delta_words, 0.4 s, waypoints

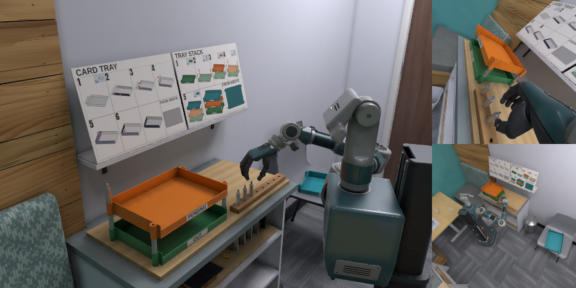R 143 644 1302, -20 98 -4, -96 -20 -21, 34, tips 15 22 124, 21 71 125, 4 71 125, -13 72 122, -27 74 109. Base. Camera 1566, 0 36 93, 100 0 0

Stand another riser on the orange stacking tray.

R left 3 down 2 near 1 tipaway 0 close 1t500499500i500500500m500500500 B500500500
